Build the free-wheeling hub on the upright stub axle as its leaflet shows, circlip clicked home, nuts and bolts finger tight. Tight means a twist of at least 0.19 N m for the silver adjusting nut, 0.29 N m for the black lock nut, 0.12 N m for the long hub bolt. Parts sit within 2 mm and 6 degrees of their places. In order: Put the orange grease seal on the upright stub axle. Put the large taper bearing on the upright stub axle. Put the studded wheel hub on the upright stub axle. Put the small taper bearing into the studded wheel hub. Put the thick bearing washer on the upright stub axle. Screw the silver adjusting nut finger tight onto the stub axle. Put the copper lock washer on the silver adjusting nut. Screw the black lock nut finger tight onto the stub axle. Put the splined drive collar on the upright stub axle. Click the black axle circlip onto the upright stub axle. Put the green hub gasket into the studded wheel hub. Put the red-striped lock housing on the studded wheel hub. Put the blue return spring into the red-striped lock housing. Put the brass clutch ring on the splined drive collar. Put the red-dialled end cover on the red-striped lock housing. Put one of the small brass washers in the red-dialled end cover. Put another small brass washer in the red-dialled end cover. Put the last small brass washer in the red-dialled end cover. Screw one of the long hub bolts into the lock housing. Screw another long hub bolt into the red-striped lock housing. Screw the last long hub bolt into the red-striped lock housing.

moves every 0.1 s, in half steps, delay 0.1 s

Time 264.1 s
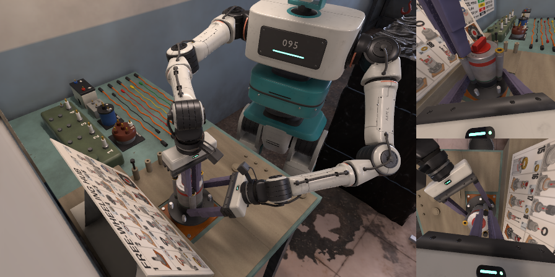C542 R490655367500600500414500448014e483595441 L491677376417550524528500596095e619638380

hold
hold
hold
R500498500
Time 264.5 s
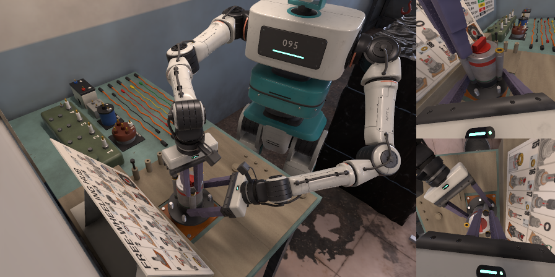C542 R491655366500600500414500450022e483595441 L491677376417550524528500596095e619638380

R500486500
R500476500500492500500e498478501
R500482500500454500500
R498494501500412500500
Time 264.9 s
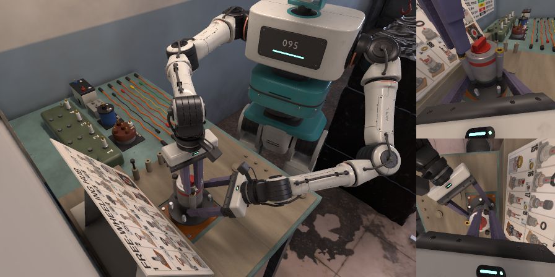C542 R491652366500600500422500437022e482592441 L491677376417550524528500596095e619638380

R500500500500394500500
R500502500500390500500
R500502500500390500500
R500500500500390500500e502492499
